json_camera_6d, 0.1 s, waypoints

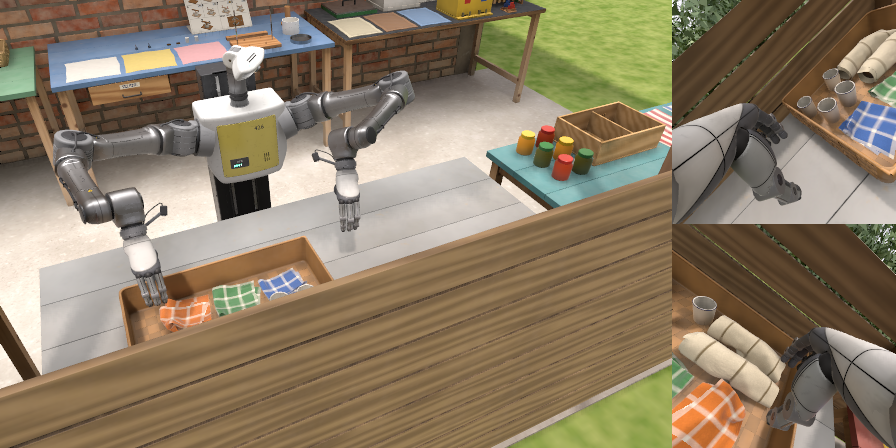R -467 167 1362, 0 78 63, 42 57 -71, 75, tips 11 5 134, 25 96 135, 7 97 136, -11 97 132. L 23 -18 1587, 0 79 61, -16 -60 78, 74, tips 11 -6 134, 25 -96 135, 6 -96 136, -12 -97 132. Base. Camera 1188, 0 -78 -62
{"right": {"position": [-0.467, 0.167, 1.362], "rotation": [0.906, -0.267, 0.330, 0.424, 0.567, -0.706], "gripper": 0.075, "thumb": [0.011, 0.005, 0.134], "index": [0.025, 0.096, 0.135], "middle": [0.007, 0.097, 0.136], "ring": [-0.011, 0.097, 0.132]}, "left": {"position": [0.023, -0.018, 1.587], "rotation": [-0.987, 0.095, -0.127, -0.158, -0.601, 0.784], "gripper": 0.074, "thumb": [0.011, -0.006, 0.134], "index": [0.025, -0.096, 0.135], "middle": [0.006, -0.096, 0.136], "ring": [-0.012, -0.097, 0.132]}, "base": [0.000, 0.000, 0.000]}

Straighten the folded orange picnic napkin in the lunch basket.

{"right": {"position": [-0.466, 0.166, 1.362], "rotation": [0.906, -0.266, 0.330, 0.424, 0.567, -0.706], "gripper": 0.076, "thumb": [0.011, 0.004, 0.134], "index": [0.026, 0.096, 0.135], "middle": [0.007, 0.096, 0.135], "ring": [-0.011, 0.097, 0.132]}, "left": {"position": [0.035, -0.038, 1.612], "rotation": [-0.987, 0.095, -0.127, -0.159, -0.609, 0.777], "gripper": 0.074, "thumb": [0.011, -0.006, 0.134], "index": [0.025, -0.096, 0.135], "middle": [0.006, -0.097, 0.136], "ring": [-0.012, -0.097, 0.132]}, "base": [0.000, -0.001, 0.000]}
